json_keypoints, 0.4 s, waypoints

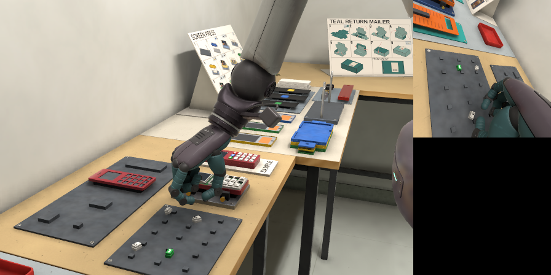R 463 50 32, 0 0 -100, 68 73 0, 5, tips 18 32 107, 19 61 108, 6 43 74, -10 40 66, -21 40 59. Base. Camera 195 695 385, 35 -88 -31, -93 -37 1
{"arm": {"points": [463.5, 50.2, 152.1, 454.7, 40.8, 32.1, 471.6, 59.1, 32.0], "thumb": [18.0, 32.3, 106.6], "index": [18.5, 61.1, 108.1], "middle": [6.3, 43.4, 74.1], "ring": [-10.1, 39.9, 66.0], "little": [-21.3, 39.6, 58.6]}, "base": [0.0, 0.0, 0.000]}

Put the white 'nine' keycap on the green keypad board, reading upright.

{"arm": {"points": [463.4, 54.3, 138.2, 455.0, 44.7, 18.2, 471.2, 64.1, 18.2], "thumb": [17.9, 32.2, 106.6], "index": [18.5, 61.1, 108.0], "middle": [6.3, 43.5, 74.3], "ring": [-10.1, 39.8, 65.8], "little": [-21.1, 39.6, 59.2]}}
